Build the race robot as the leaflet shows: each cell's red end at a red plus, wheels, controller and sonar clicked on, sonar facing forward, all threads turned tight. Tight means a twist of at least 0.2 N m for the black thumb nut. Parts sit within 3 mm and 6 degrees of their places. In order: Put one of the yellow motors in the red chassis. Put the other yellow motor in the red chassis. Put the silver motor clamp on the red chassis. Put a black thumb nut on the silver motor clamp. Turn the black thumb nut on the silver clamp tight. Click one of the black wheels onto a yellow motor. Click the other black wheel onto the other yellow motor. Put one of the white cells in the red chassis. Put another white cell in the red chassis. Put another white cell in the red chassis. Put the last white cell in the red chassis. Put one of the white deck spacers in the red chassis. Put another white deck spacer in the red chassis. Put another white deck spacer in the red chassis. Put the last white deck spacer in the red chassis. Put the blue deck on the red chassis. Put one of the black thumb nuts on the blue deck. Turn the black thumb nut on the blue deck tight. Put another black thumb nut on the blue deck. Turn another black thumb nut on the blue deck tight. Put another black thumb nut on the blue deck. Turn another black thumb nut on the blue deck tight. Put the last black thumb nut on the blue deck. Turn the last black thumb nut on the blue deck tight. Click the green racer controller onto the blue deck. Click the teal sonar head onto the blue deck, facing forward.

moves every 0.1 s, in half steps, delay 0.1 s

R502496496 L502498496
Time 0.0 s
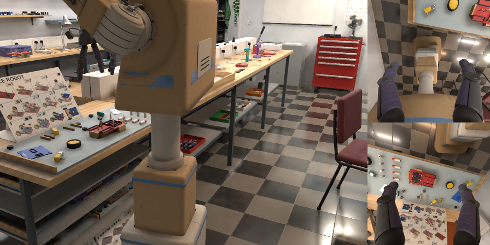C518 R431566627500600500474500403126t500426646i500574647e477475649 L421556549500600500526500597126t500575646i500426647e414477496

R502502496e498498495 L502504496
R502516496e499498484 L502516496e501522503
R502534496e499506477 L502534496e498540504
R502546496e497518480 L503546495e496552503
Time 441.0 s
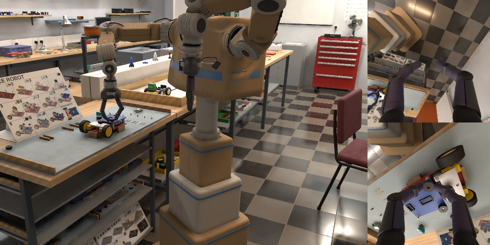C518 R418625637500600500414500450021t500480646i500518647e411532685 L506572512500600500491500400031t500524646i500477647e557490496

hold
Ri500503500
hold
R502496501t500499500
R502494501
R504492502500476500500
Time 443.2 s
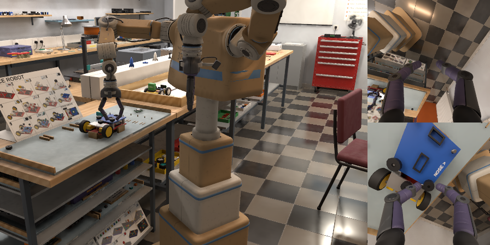C518 R418625637500600500599500517030t500476646i500523647e411526682 L506572512500600500491500400031t500524646i500477647e557490496

R501496503500388500500e500488491
R501498503500388500500
R502498501500386500500e499502497
R502498501500386500500
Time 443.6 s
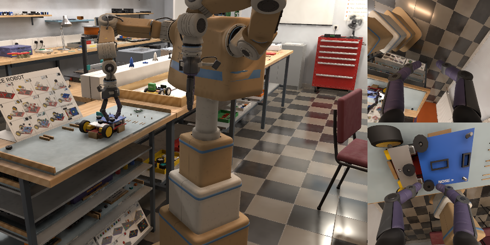C518 R418625637500600501556499583030t500476646i500523647e411524681 L506572512500600500491500400031t500524646i500477647e557490496

R502498501500386500500
R502498501498388499500
R502496501498388499500e500500504
R503496504500388500500
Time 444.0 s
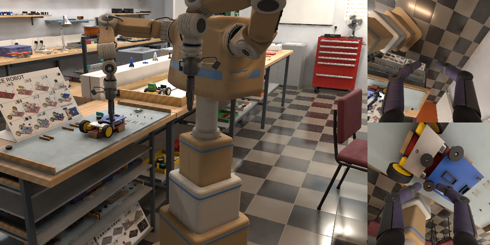C518 R418625637500600500479500598030t500476646i500523647e411524681 L506572512500600500491500400031t500524646i500477647e556490496

R504498502500386500500
R502498501500388500500
R502498501500386500500
R502498501500410500500
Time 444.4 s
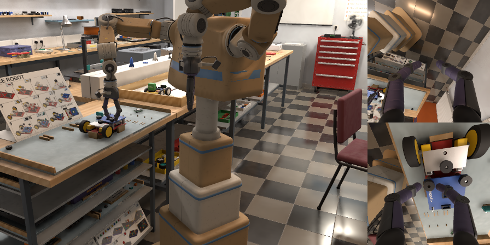C518 R418625637500600501415500553030t500476646i500523647e411524681 L506572512500600500491500400031t500524646i500477647e557490496

R502502501500454500500
R502504501
hold
hold
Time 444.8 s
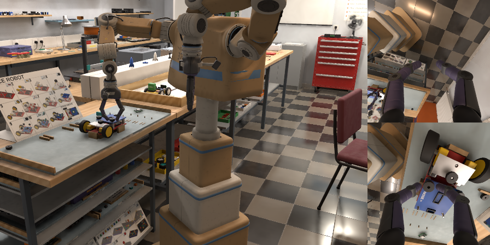C518 R418625637500600501401500515030t500476646i500523647e411523680 L506572512500600500491500400031t500524646i500477647e557490496

R501498503
hold
Rt500504500i500495500
hold
Rt500504500i500495500
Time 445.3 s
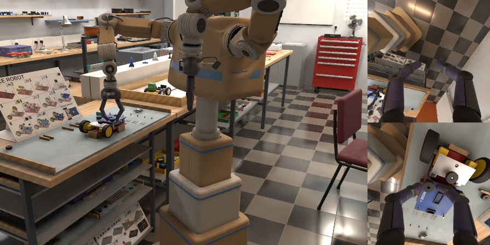C518 R418626637500600501401500515027t500478646i500521647e411523680 L506572512500600500491500400031t500524646i500477647e557490496

Rt500504500i500495500
Rt500504500i500499500
Rt500504499i500493498
R502498501t500508497i500486495
Rt500512495i500480491
R502498501500524500500i500481492
R502498501500566500500t500513495i500480492
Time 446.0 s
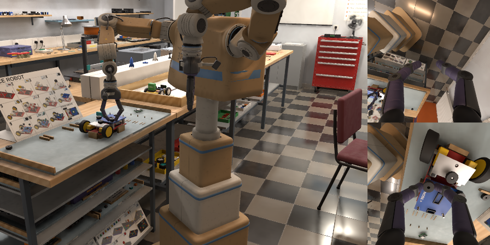C518 R418626637500600501401500515019t500482646i500517646e411524680 L506572512500600500491500400031t500524646i500477647e557490496

R502496501499600502500
R502496501499612502500
R502498501499614502500
R502498501500614500500e500506500
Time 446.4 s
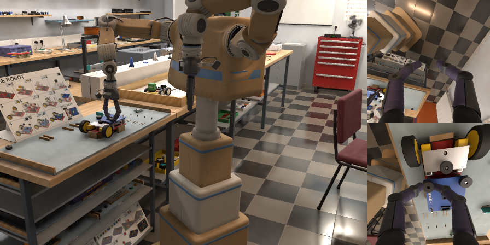C518 R418626638500600500426499568018t500482646i500517646e411526681 L506572512500600500491500400031t500524646i500477647e557490496

R502496501500616500500
R503496499500614500500
R503498499499612502500
R502496501499614502500
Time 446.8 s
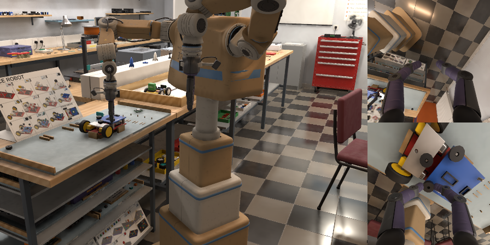C518 R418626637500600500498500600018t500482646i500517646e411527682 L506572512500600500491500400031t500524646i500477647e557490496

R502496501500612500500e499506502
R502498501500612500500
R502496501500614500500
R502496501500614500500
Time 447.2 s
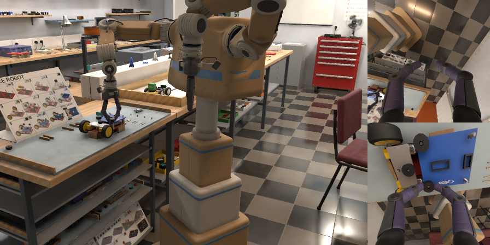C518 R418626637500600500570500572018t500482646i500517646e411529683 L506572512500600500491500400031t500524646i500477647e557491496

R502498501500612500500e500506500
R502496501500614500500
R502496501500612500500
R502496501500614500500
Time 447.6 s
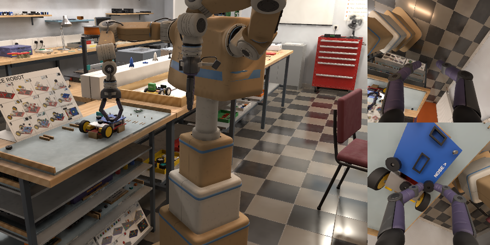C518 R418626637500600500600500499018t500482646i500517646e411531684 L506572512500600500491500400031t500524646i500477647e557490496

R502496501500614500500e500506500
R502496501500612500500
R502496501500612500500
R504496502500614500500e498492490
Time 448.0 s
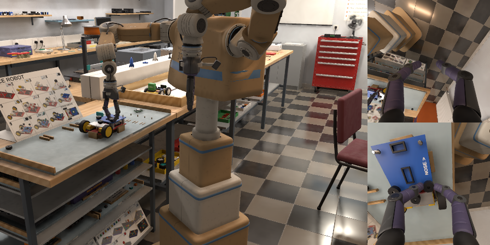C518 R418626637500600500570500428018t500482646i500517646e411533685 L506572512500600500491500400031t500524646i500477647e557490496

R504496502500614500500
R502496501500614500500
R502496501500616500500
R502496501500614500500e500506496
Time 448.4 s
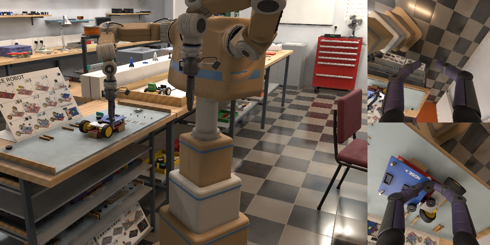C518 R418626637500600500497500400018t500482646i500517646e411533685 L506572512500600500491500400031t500524646i500477647e557491496

R504496502500614500500
R504496502500614500500
R504496502500588500500
R502496501500548500500
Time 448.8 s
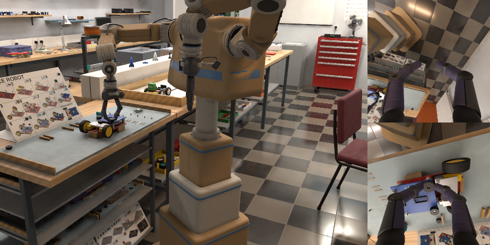C518 R418626637500600500426500432018t500482646i500517646e412535685 L506572512500600500491500400031t500524646i500477647e557490496

hold
hold
hold
hold
Rt500507498i500490497
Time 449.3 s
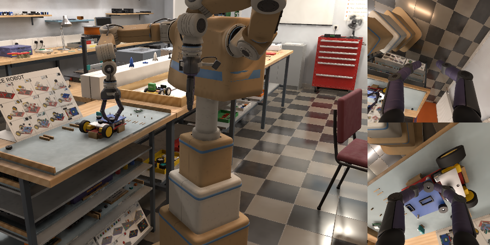C518 R418626637500600500414500449019t500482646i500517647e412535685 L506572512500600500491500400031t500524646i500477647e557490496

Rt500501500i500499500
Rt500498500i500502500
Rt500496500i500504500
Rt500496499i500504499
hold
Rt500499500i500503500
hold
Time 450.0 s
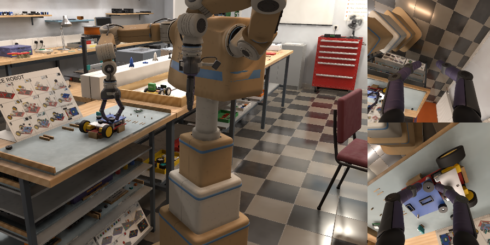C518 R418626637500600500414500449028t500477645i500522646e412535685 L506572512500600500491500400031t500524646i500477647e557490496

R502496501e498488495
R502494501e498488495
R502492501500478500500t500499500e498480495
R504494502500434500500e498484490
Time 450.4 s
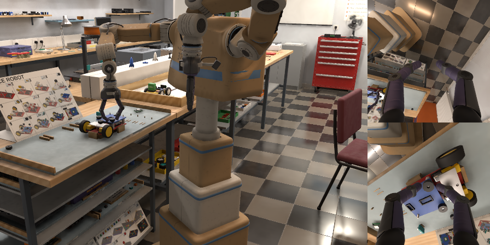C518 R418625637500600500414500448030t500477646i500523647e411534685 L506572512500600500491500400031t500524646i500477647e557490496

R502496501499400502500
R502498501500388500500
R502496501500388500500e498488490
R502496501500388500500
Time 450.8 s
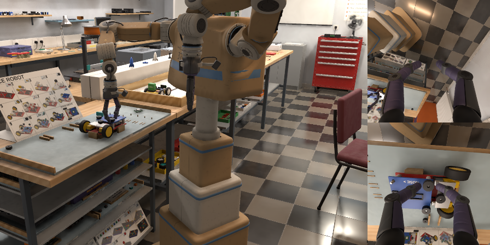C518 R418625637500600500466500406031t500476646i500523647e411531684 L506572512500600500491500400031t500524646i500477647e556490496

R502498501500386500500
R502498501500388500500
R502498501500388500500
R502496501500388500500
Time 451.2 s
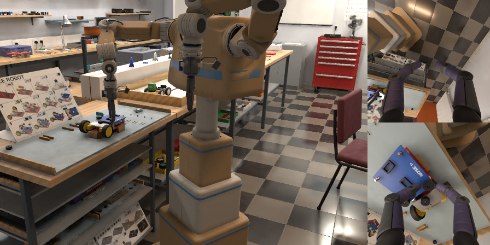C518 R418625637500600500544500410031t500476646i500523647e411529683 L506572512500600500491500400031t500524646i500477647e556490496

R504498502500388500500
R504498502500386500500
R502498501500386500500
R502496501500386500500e499488493
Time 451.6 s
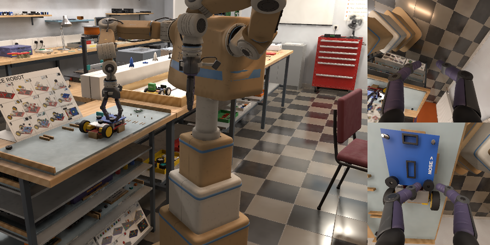C518 R418625637500600500595500469031t500476646i500523647e411528683 L506572512500600500491500400031t500524646i500477647e556490496

R502496501500388500500
R502498501500388500500
R502498501500388500500e499490493
R502498501500388500500
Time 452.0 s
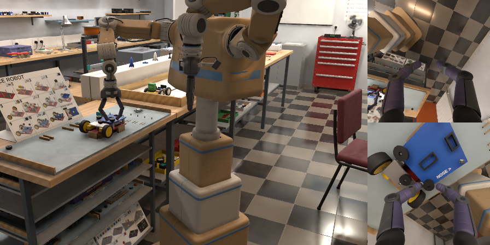C518 R418625637500600500589500546031t500476646i500523647e411527682 L506572512500600500491500400031t500524646i500477647e557491497

R502496501500386500500
R502496501500386500500e499488493
R504498502500386500500
R502498501500386500500
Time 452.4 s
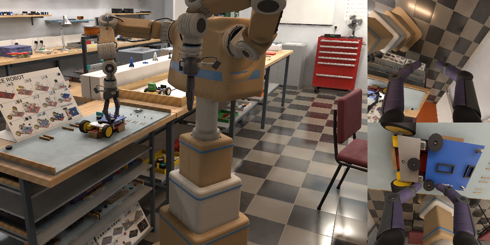C518 R418625637500600500529500596031t500476646i500523647e411524681 L506572512500600500491500400031t500524646i500477647e557491497

R501498503500386500500e499510506
R502496501498386499500
R501498503500386500500
R502498501500388500500
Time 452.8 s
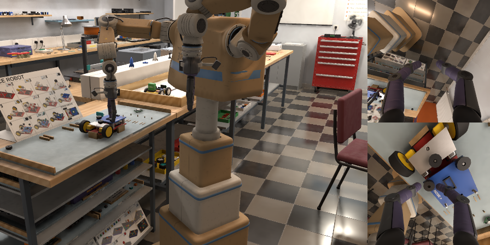C518 R418625637500600500451500587031t500476646i500523647e411525681 L506572512500600500491500400031t500524646i500477647e557491496

R502498501500388500500
R502498501500388500500
R502500501500412500500
R502502501498452499500
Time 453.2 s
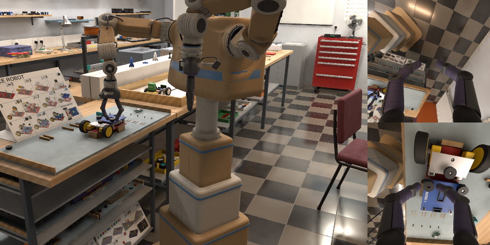C518 R418625637500600501404499527031t500476646i500523647e411524680 L506572512500600500491500400031t500524646i500477647e557491496

R502504501
hold
hold
hold
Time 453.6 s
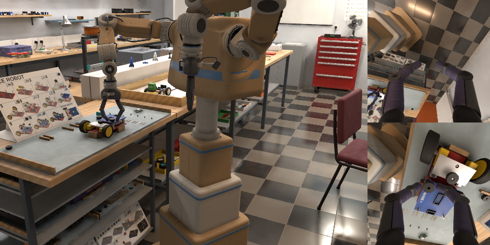C518 R418626637500600500401500515031t500476646i500523647e411524680 L506572512500600500491500400031t500524646i500477647e557491496

Rt500505500i500495500
hold
Rt500505500i500495500
Rt500505500i500495500
Rt500501500i500499500
Rt500505498i500492497
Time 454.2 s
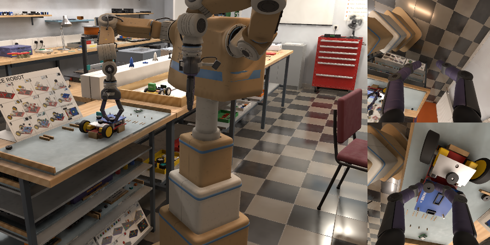C518 R418626637500600500401500515021t500481646i500519647e411524680 L506572512500600500491500400031t500524646i500477647e557491496

Rt500509496i500485494
Rt500513495i500480492
R502496501500524500500
R502496501500566500500i500480492e500500496
R502496501500600500500i500481492
R504496502500610500500
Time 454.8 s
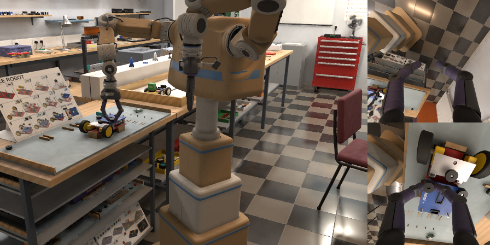C518 R418626637500600500406500535019t500482646i500517646e411524680 L506572512500600500491500400031t500524646i500477647e557490496

R504496502500612500500
R504496502502612501500
R502496501502614501500
R503496499499612502500e500506500 Le495500502
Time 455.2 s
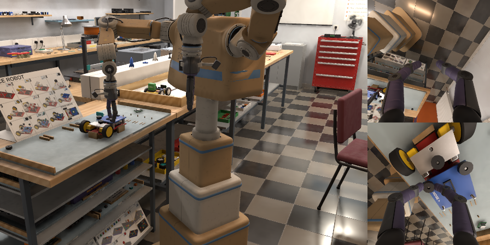C518 R418626637500600500459500591019t500482646i500517646e411526682 L506572512500600500491500400031t500524646i500477647e557490496

R503496499499616502500
R503496499500616500500
R503496499500614500500
R502496501500612500500
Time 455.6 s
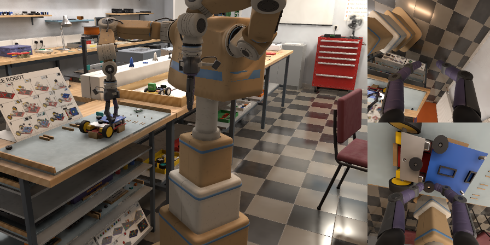C518 R418626637500600500537500593019t500482646i500517646e411528683 L506572513500600500491500400031t500524646i500477647e557490497

R502496501500614500500e498504499
R502496501500614500500
R503496499500614500500
R502496501500614500500
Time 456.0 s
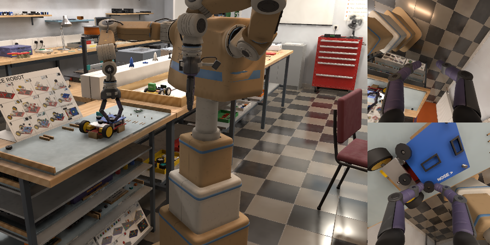C518 R418626637500600500592500539019t500482646i500518646e411530683 L506572512500600500491500400031t500524646i500477647e557491497

R502496501500612500500
R502496501502616501500e500506500
R503496499500616500500
R503496499500614500500
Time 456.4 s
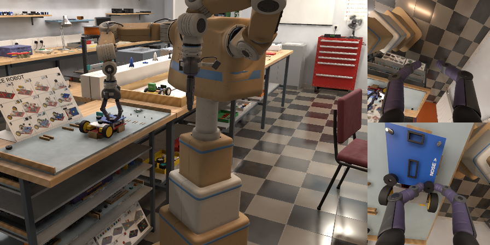C518 R418626638500600500592500461019t500482646i500518646e411532684 L506572512500600500491500400031t500524646i500477647e557490497

R502496501500614500500
R500496500500614500500e500502500
R500496500500614500500e498486495
R502496501500614500500
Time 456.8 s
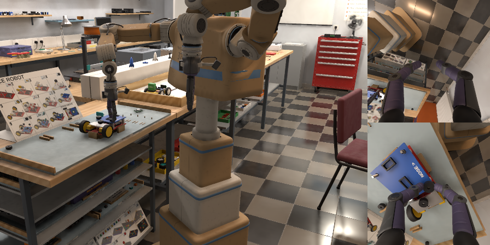C518 R418626637500600500536500407019t500482646i500517646e411534685 L506572512500600500491500400031t500524646i500477647e557490496

R502496501500612500500
R502496501500612500500
R502496501500616500500e500506496
R502496501502612501500
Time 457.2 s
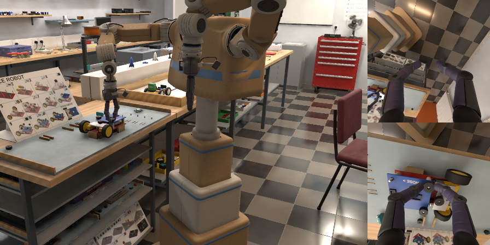C518 R418626637500600500457500410019t500482646i500517646e411534685 L506572512500600500491500400031t500524646i500477647e557490497

R502496501500588500500
R504496502499546502500
hold
hold
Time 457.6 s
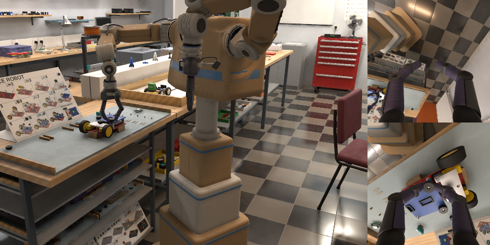C518 R418626637500600500414500449019t500482646i500517646e412535685 L506572512500600500491500400031t500524646i500477647e557490497

hold
R502496501
Rt500510497i500486495
Rt500503499i500495499
Rt500499500i500501500
Rt500497500i500503500
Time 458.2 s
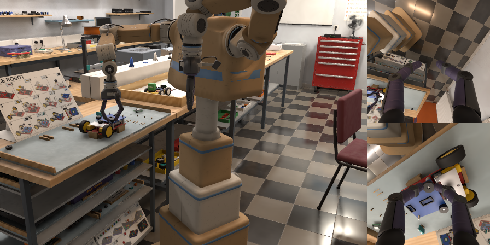C518 R418626637500600500414500450019t500482646i500518647e412535685 L506572512500600500491500400031t500524646i500477647e557490497

Rt500496500i500504500
hold
hold
Rt500499500
Rt500499500i500501500
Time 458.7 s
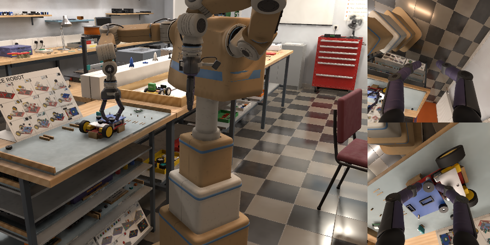C518 R418626637500600500414500450029t500477646i500522647e412535685 L506572512500600500491500400031t500524646i500477647e557490497

R501496503
R501494503500492500500
R501492503500456500500
R502494501500416500500e498486495
R502496501500392500500
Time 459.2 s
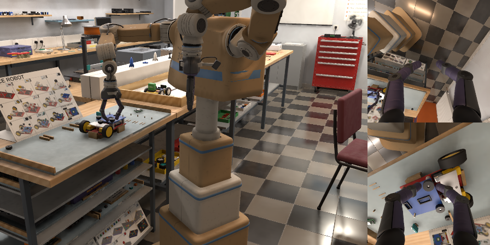C518 R418625637500600500426500433030t500477646i500523647e412534685 L506572512500600500491500400031t500524646i500477647e557490497

R502498501500388500500
R502498501500386500500
R502498501500388500500
R502498501500388500500e498488490
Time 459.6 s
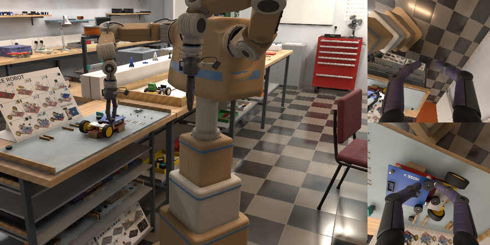C518 R417625637500600500494500400030t500477646i500523647e411532685 L506572512500600500491500400031t500524646i500477647e557491497

R502498501500386500500
R502496501502388501500
R504498502502388501500
R502498501500386500500
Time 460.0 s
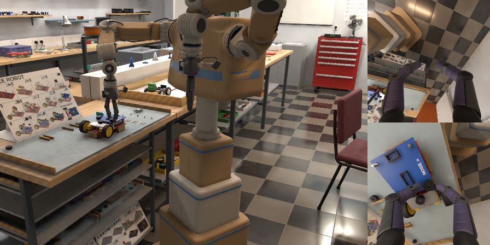C518 R418625637500600500568500427030t500477646i500523647e411530684 L506572512500600500491500400031t500524646i500477647e557490497

R502498501500388500500e497488492
R502496501500390500500
R502496501500388500500
R502498501500386500500
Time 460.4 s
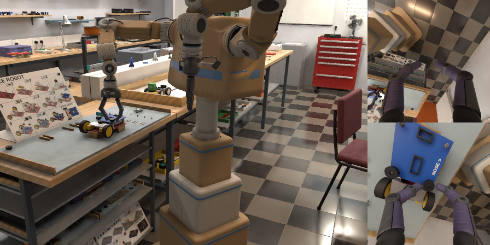C518 R418625637500600500600500497030t500477646i500523647e411528683 L506572512500600500491500400031t500524646i500477647e557490496

R502498501500388500500
R502498501500386500500e499490493
R502496501500386500500
R504496502500386500500
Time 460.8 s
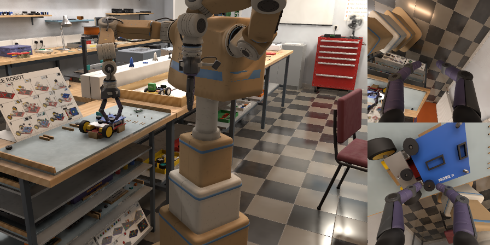C518 R417625637500600500571500570030t500477646i500523647e411527682 L506572512500600500491500400031t500524646i500477647e557490497

R504496502500388500500e499484493
R501498503500386500500
R500498500500386500500
R502498501500388500500e499506502
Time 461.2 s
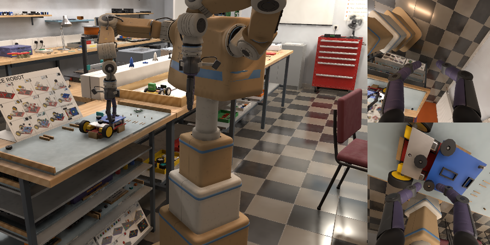C518 R417625637500600500500500600030t500477646i500523647e411524681 L506572512500600500491500400031t500524646i500477647e557490497

R502498501500386500500
R503498504500386500500
R502498501500388500500
R502496501500386500500
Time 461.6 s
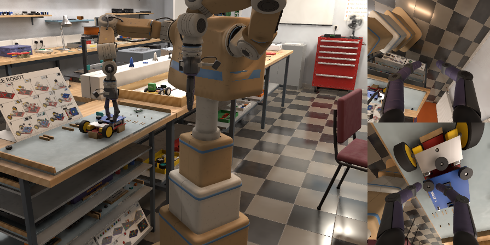C518 R418625637500600500428500570030t500477646i500523647e411525681 L506572512500600500491500400031t500524646i500477647e557490496

R502498501500394500500
R502502501498432499500
R502504501498472499500
R501502503500496500500
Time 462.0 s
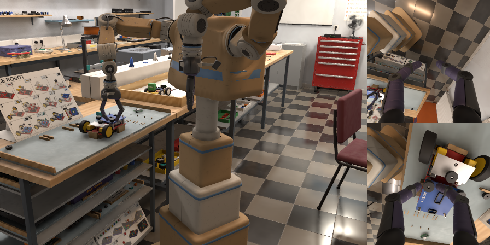C518 R418626637500600500401500517030t500477646i500523647e411524680 L506572512500600500491500400031t500524646i500477647e557490496

hold
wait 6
Rt500505500i500494500
hold
Rt500505500i500494500
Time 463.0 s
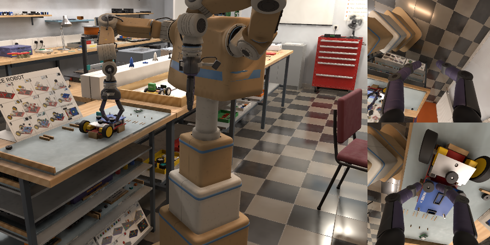C518 R417626637500600500401500517028t500477646i500522647e411524680 L506572512500600500491500400031t500524646i500477647e557490496

Rt500501500i500494500
Rt500512496i500482493
Rt500525488i500465480
Rt500535479i500453465
